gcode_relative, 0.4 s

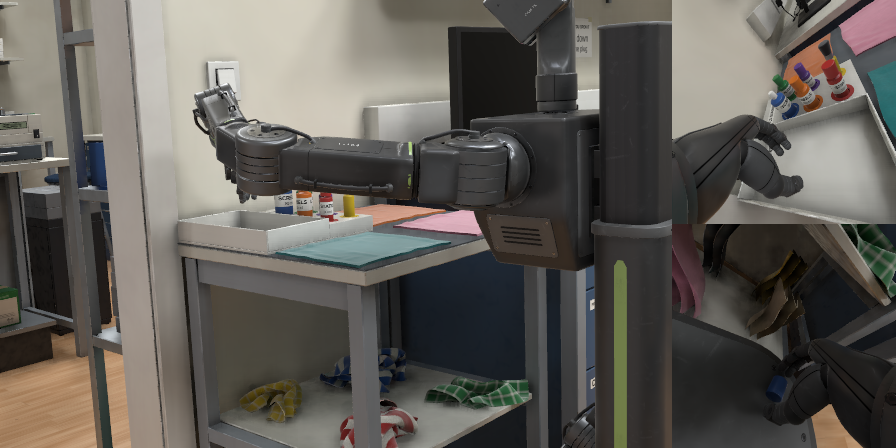R 153 -147 266, 0 1 -100, 90 -44 0, 44, tips 12 11 104, 20 68 105, 5 68 105, -9 34 55, -18 33 50. L 618 187 898, 0 0 -100, -53 85 0, 35, tips 13 -15 104, 20 -63 105, 5 -63 105, -8 -34 55, -18 -33 50. Base. Camera -671 1260 1095, 69 -71 -15, -72 -69 -5

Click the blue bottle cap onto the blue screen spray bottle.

T1 G91 G1 X0.0 Y0.0 Z0.0 A0.0 B0.0 C0.0 S32.6
T1 M100 (thumb) 0.1 7.0 0.0
T1 M100 (index) 0.0 -6.8 0.0
T1 M100 (middle) 0.0 -6.9 0.0
